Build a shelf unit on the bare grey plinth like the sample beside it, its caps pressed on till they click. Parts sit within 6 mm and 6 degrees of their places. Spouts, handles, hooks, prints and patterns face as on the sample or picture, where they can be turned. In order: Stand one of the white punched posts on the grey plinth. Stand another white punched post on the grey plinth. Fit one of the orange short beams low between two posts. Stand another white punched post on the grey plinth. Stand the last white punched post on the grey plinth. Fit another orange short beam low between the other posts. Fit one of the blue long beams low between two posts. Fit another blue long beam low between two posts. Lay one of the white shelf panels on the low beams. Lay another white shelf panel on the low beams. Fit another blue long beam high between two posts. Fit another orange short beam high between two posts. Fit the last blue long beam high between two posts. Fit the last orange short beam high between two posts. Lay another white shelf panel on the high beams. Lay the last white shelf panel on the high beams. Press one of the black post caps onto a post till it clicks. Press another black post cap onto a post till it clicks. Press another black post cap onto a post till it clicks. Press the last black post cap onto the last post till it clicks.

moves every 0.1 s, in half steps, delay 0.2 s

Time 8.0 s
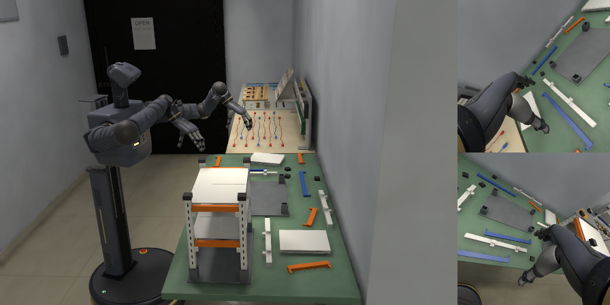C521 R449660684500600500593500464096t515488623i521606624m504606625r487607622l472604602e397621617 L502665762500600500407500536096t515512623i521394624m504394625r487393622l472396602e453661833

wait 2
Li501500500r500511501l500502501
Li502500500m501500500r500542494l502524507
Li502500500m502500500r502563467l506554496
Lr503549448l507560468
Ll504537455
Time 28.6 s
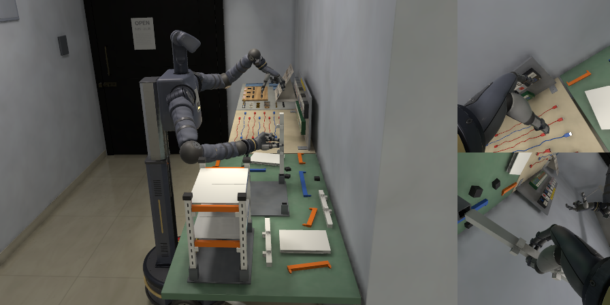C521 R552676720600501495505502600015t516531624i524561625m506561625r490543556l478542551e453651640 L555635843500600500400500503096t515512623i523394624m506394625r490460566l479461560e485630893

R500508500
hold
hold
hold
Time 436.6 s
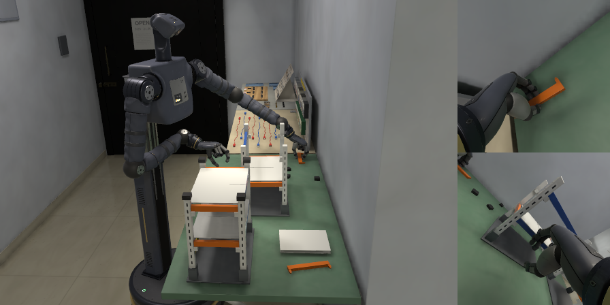C521 R481691708544585470587452493040t515520624i524574625m506574625r490540566l478539560e388675661 L590724800500600500400500509015t515469624i524439625m506439625r490459557l478459552e499637826

L496460476495492509500r500499499l500500499
L498452464490484514500
L499446458489478518500e516480499
L501436453487476520500
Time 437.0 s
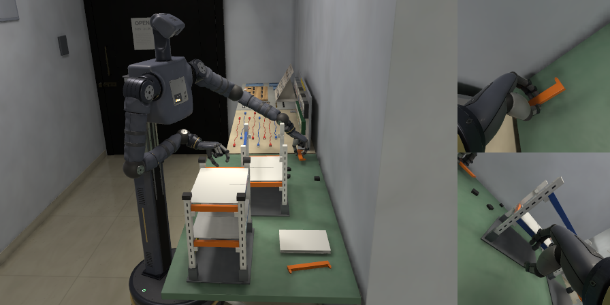C521 R481691708544585470587452493040t515520624i524574625m506574625r490540566l478539560e388675661 L589716795494600496400494502015t515469624i524439625m506439625r490458556l478458551e500634828

L500430449485474521500
L499426445485472521500
L499424445485472521500
L498424448485474519500
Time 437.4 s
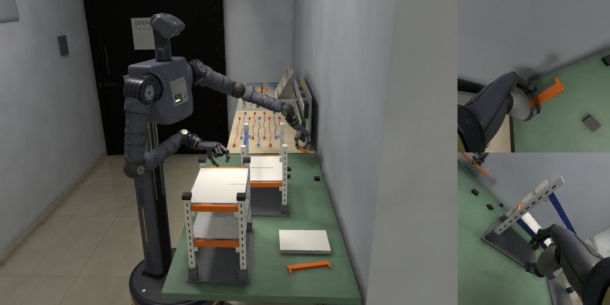C521 R481691708544585470587452493040t515520624i524574625m506574625r490540566l478539560e388675661 L588701784481597483404479484015t515469624i524439625m506439625r490458556l478458551e504630827

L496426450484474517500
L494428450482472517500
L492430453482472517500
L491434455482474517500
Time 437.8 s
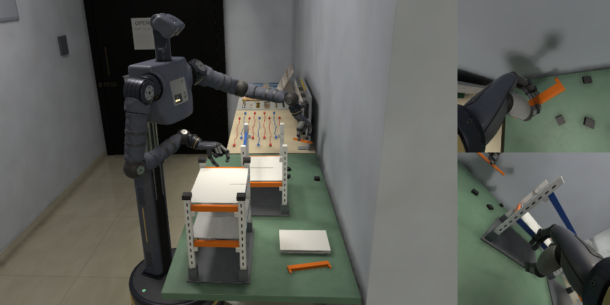C521 R481691708544585470587452493040t515520624i524574625m506574625r490540566l478539560e388675661 L587685773474591467412464468015t515469624i524439625m506439625r490458556l478458551e508628823

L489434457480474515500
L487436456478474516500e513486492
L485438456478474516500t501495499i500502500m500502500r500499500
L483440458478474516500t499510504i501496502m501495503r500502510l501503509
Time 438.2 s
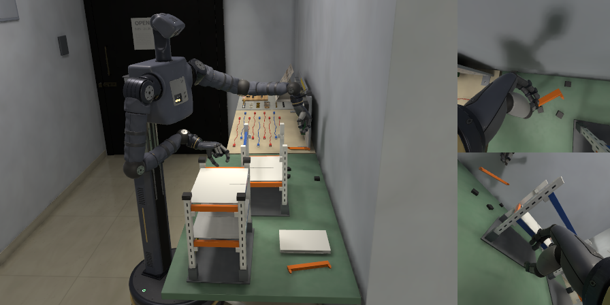C521 R481691708544585470587452493040t515520624i524574625m506574625r490540566l478539560e388675661 L584670762472581449425449458000t516456620i523446623m505446622r490458556l478458551e511626821

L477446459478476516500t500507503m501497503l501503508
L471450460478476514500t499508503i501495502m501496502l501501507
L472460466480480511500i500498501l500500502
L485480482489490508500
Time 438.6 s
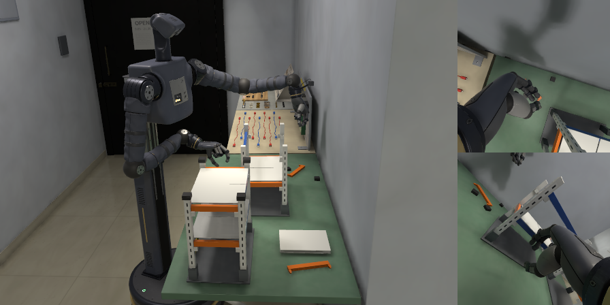C521 R481691708544585470587452493040t515520624i524574625m506574625r490540566l478539560e388675661 L579657751477567430442433455007t515464624i524441625m506442625r490460566l479461559e512625821

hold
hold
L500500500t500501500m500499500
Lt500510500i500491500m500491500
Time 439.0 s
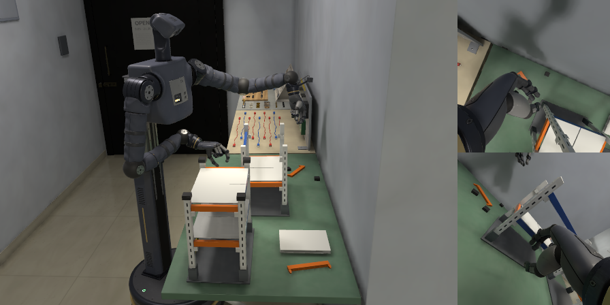C521 R481691708544585470587452493040t515520624i524574625m506574625r490540566l478539560e388675661 L578655750477565427444430455009t515465624i523441625m507441625r490460566l478461559e512625821

Lt500516500i500485500m500485500
L500500500
hold
hold
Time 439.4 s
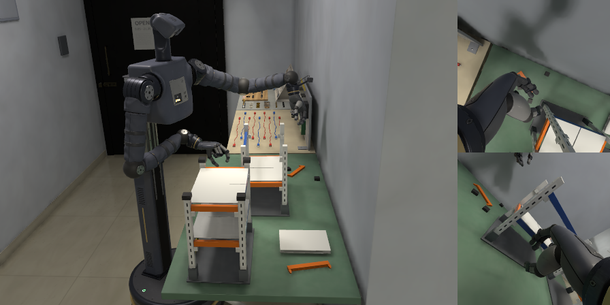C521 R481691708544585470587452493040t515520624i524574625m506574625r490540566l478539560e388675661 L578655750477565427444430455038t515480624i523427625m507427625r490460566l478461559e512625821

hold
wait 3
L500500500500502498500
L500502500501508496500
L500506500503514491500
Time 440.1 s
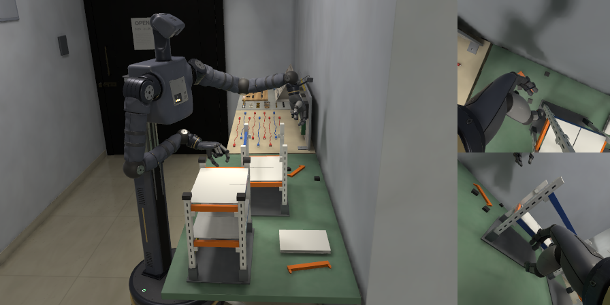C521 R481691708544585470587452493040t515520624i524574625m506574625r490540566l478539560e388675661 L578655750477565427444430455040t515481624i524426625m507426625r490460566l478461559e511625821

L500514500504520487500
L500526502506526485500
L500536502505530483500
L501546504505530481500
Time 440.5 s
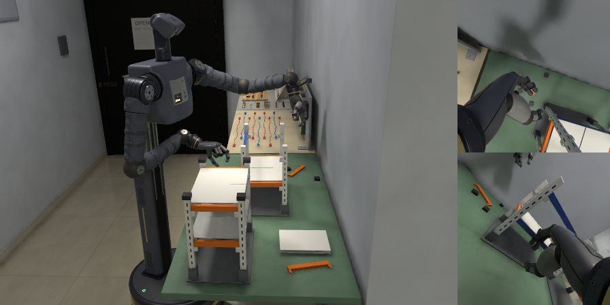C521 R481691708544585470587452493040t515520624i524574625m506574625r490540566l478539560e388675661 L578658750473568432434435461040t515481624i524426625m507426625r490460566l478461559e511626821

L501552506507530481500
L501552504507530481500
L500550502507530481500
L500550502509530480500
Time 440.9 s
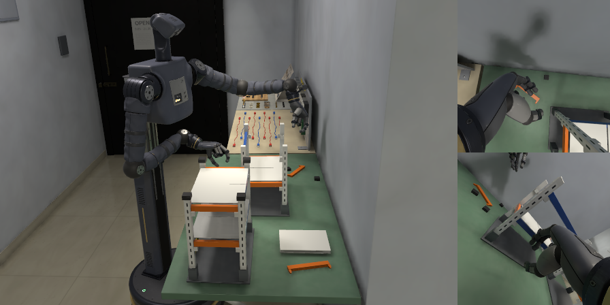C521 R481691708544585470587452493040t515520624i524574625m506574625r490540566l478539560e388675661 L578668752468575442419447476040t515481624i523426625m507426625r490460566l478461559e508629823

L501548504509530480500
L501548504509530480500
L500548502509530480500
L500548502509530480500
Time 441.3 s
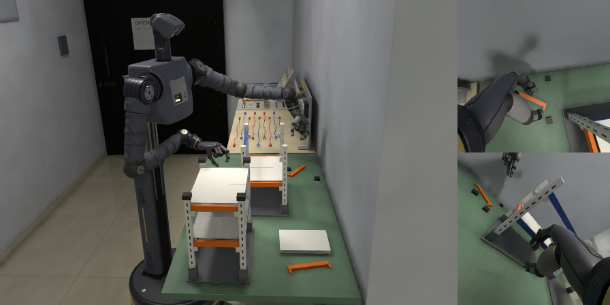C521 R481691708544585470587452493040t515520624i524574625m506574625r490540566l478539560e388675661 L578679753468583455408461493040t515481624i523426625m507426625r490460566l478461559e507631823

L500548502511530480500
L498548502511528480500
L498546502511528480500
L500546502511528480500
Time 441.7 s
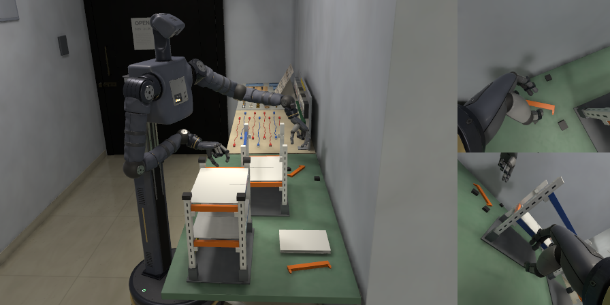C521 R481691708544585470587452493040t515520624i524574625m506574625r490540566l478539560e388675661 L578691754473591470404476515040t515481624i524426625m507426625r490460566l478461559e505634822

L498548502511530480500
L498550502513530480500
L498548502513528480500
L498546502513528480500
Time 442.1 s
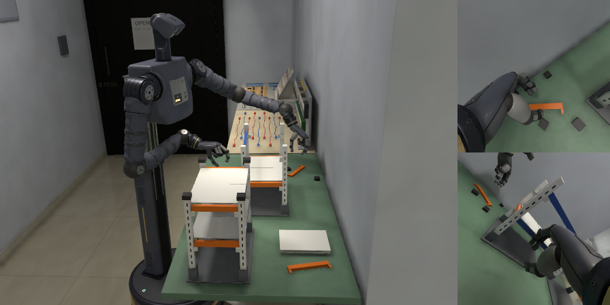C521 R481691708544585470587452493040t515520624i524574625m506574625r490540566l478539560e388675661 L579702755482597484407488535040t515481624i523426625m507426625r490460566l478461559e504637821

L498544502513526480500
L498538500511524482500
L498532498512522484500
L498526500508516489500
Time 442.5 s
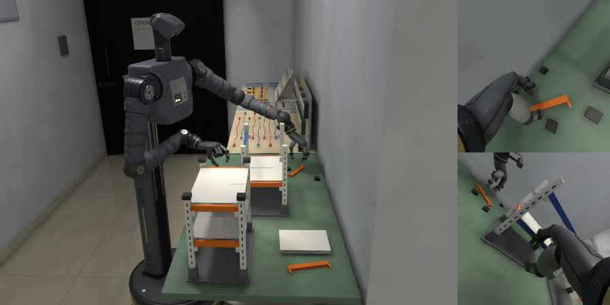C521 R481691708544585470587452493040t515520624i524574625m506574625r490540566l478539560e388675661 L579711756493600494413496550040t515481624i524426625m507426625r490460566l478461559e502640820

L498526498505510493500
L498522500
L500516500
L500508500
